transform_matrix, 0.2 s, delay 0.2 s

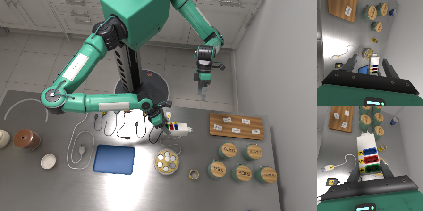R 585 -342 247, 64 11 -76, 64 -63 44, 58. L 610 -124 332, 45 -51 -73, 48 -55 68, 78. Camera 753 -627 1231, -26 32 -91, 74 68 2
right matrix: 0.434 0.635 0.638 0.585 0.766 -0.634 0.110 -0.342 0.475 0.441 -0.762 0.247; gripper: 0.058
left matrix: 0.748 0.483 0.455 0.610 0.664 -0.550 -0.507 -0.124 0.005 0.681 -0.732 0.332; gripper: 0.078

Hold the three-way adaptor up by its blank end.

right matrix: 0.163 0.822 0.545 0.587 0.917 -0.330 0.223 -0.297 0.364 0.464 -0.808 0.255; gripper: 0.049
left matrix: 0.540 0.752 0.377 0.606 0.817 -0.362 -0.448 -0.174 -0.201 0.550 -0.811 0.302
